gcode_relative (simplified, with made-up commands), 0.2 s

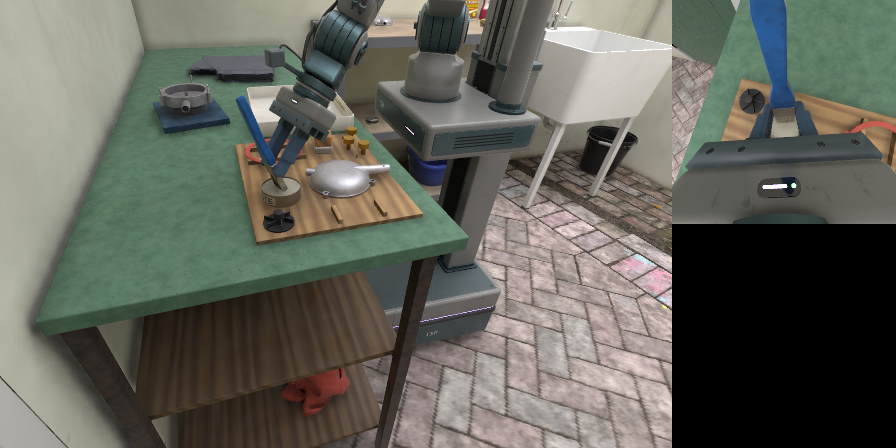R 528 352 898, 55 23 -80, 38 -92 0, 31. Base. Camera 578 917 1195, -22 -77 -60, -97 25 3

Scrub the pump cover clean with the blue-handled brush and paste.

G91 G1 X0.0 Y0.0 Z0.0 A-0.2 B0.1 C0.0 S21.7
